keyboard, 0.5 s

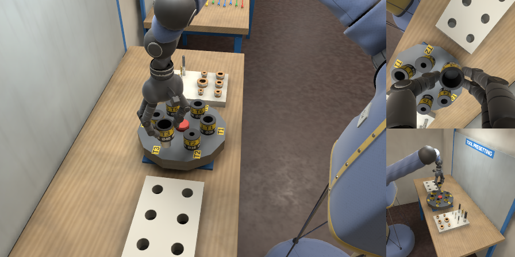R -82 618 652, -2 100 -1, -91 -2 -42, 43, tips 0 -33 176, 15 33 178, -15 33 178. Base. Camera 805, 0 70 72, 100 0 0

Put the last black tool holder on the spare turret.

> a6 f21 w39 x15
